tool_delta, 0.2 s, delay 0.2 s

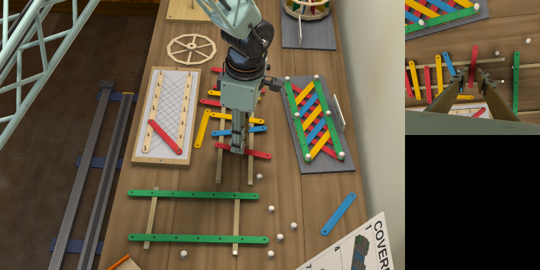R 90 1033 951, 0 100 0, -30 0 -95, 27. Camera 1079, 0 73 69, 100 0 0

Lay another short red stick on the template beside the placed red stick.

R500500515500500500500
